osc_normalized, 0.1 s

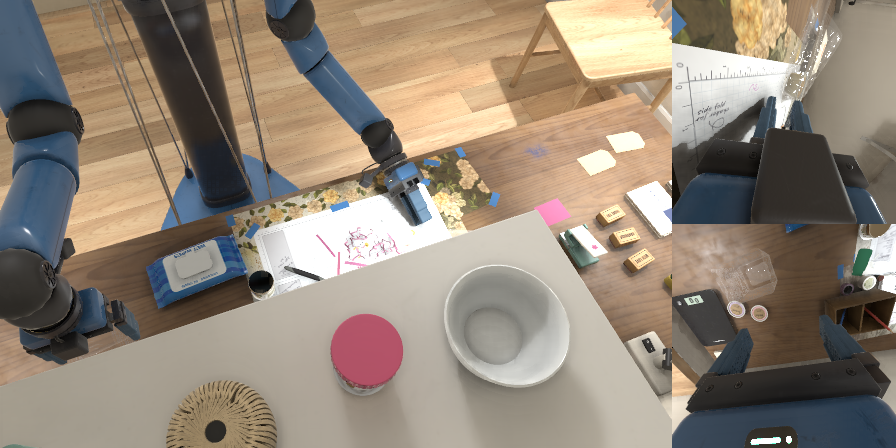R 592 -238 290, 0 0 -100, 0 100 0, 94. L 443 405 30, 91 16 -38, 37 6 93, 24. Camera 890 5 1016, -44 18 -88, 34 94 2

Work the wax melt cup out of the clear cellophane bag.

[0.000, 0.000, 0.000, 0.000, 0.000, 0.000, -1.00, 0.032, 0.006, -0.007, -0.002, 0.001, 0.056, 0.50]
